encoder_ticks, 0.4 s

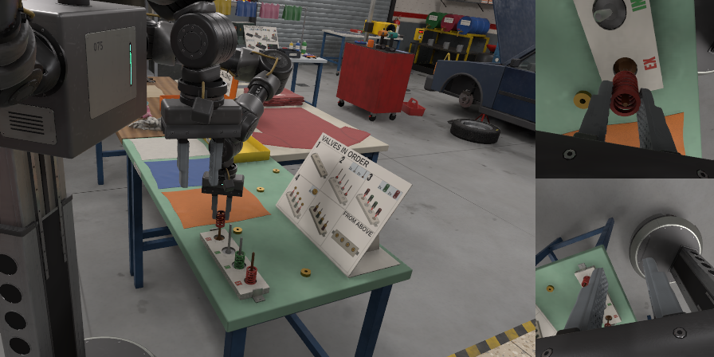R joints 140 41 -126 128 -68 28 -129, 419 -291 412, 0 0 -100, -87 -50 0, 36. L joints 83 19 -118 123 -67 -22 110, 358 155 94, 0 0 -100, -99 -16 0, 25. Torso joints 845. Base. Camera 593 -883 697, -10 91 -41, 98 16 11
3637,2509,620,3500,1278,2369,580,36,2989,2266,701,3446,1286,1795,3301,25,845,0,0,2048

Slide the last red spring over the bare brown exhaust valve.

3637,2509,620,3501,1278,2369,580,36,2972,2268,697,3429,1294,1782,3282,0,846,0,0,2048
